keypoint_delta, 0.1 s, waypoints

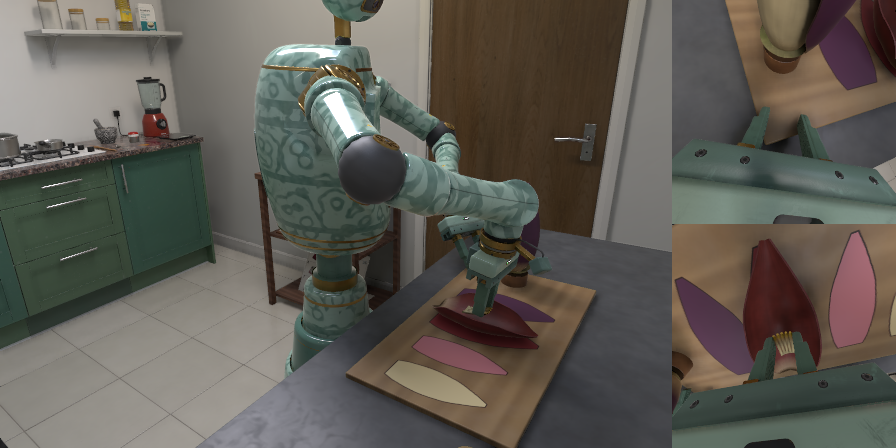R 261 451 779, -10 99 11, -67 2 -74, 25. L 329 486 1052, 27 76 -59, -91 0 -41, 40. Base. Camera 512, -1 34 94, 100 4 0

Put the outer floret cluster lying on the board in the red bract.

R499520500498501495504501502 L500504499499501501499501503 B500500500
